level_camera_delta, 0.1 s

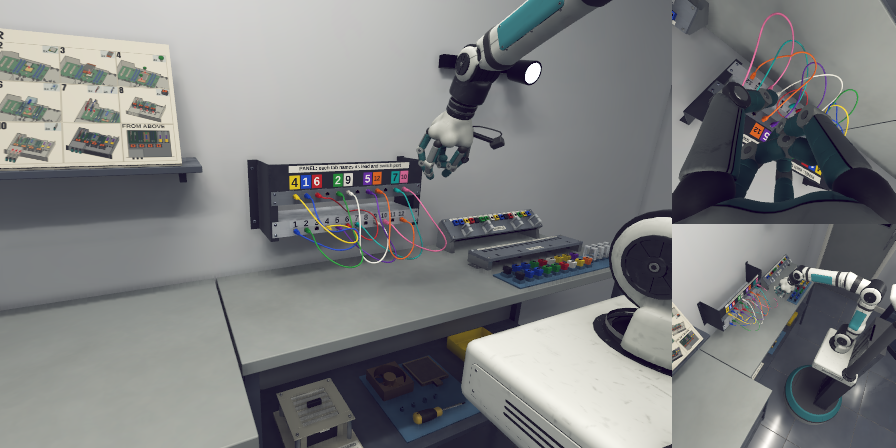R 246 105 860, -12 88 45, -98 -5 -17, 29, tips 0 -25 147, -15 4 114, 12 17 147, -13 18 147, 21 7 90. Base. Camera 1308, 0 27 96, 100 -2 0

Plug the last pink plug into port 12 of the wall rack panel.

R498493458501510494499t500500500i496502493m500500500r500501501l499499504 B500500500
